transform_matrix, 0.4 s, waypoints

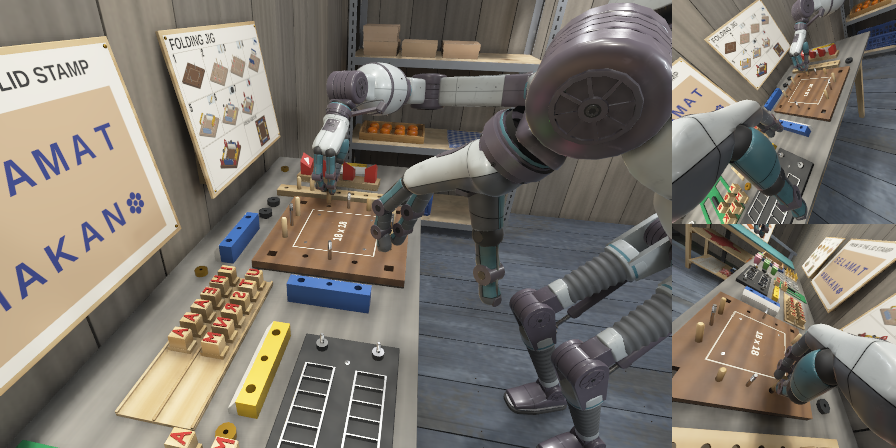R 765 -192 79, 5 6 -100, 58 81 8, 0, tips 22 49 153, 34 69 155, 9 68 154. L 712 338 213, 0 0 -100, -50 86 0, 119, tips 22 14 152, 30 -130 154, 6 -130 154. Camera 893 695 479, -14 -86 -50, -99 15 1
right matrix: -0.813 0.581 0.046 0.765 0.582 0.811 0.060 -0.192 -0.003 0.076 -0.997 0.079; gripper: 0.000; thumb: 0.022 0.049 0.153; index: 0.034 0.069 0.155; middle: 0.009 0.068 0.154
left matrix: -0.865 -0.502 0.000 0.712 -0.502 0.865 0.004 0.338 -0.002 0.004 -1.000 0.213; gripper: 0.119; thumb: 0.022 0.014 0.152; index: 0.030 -0.130 0.154; middle: 0.006 -0.130 0.154

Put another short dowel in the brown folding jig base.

right matrix: -0.813 0.580 0.048 0.764 0.582 0.811 0.060 -0.192 -0.004 0.076 -0.997 0.074; thumb: 0.022 0.053 0.151; index: 0.033 0.065 0.154; middle: 0.009 0.065 0.153
left matrix: -0.865 -0.502 -0.001 0.712 -0.502 0.865 0.004 0.338 -0.001 0.004 -1.000 0.212
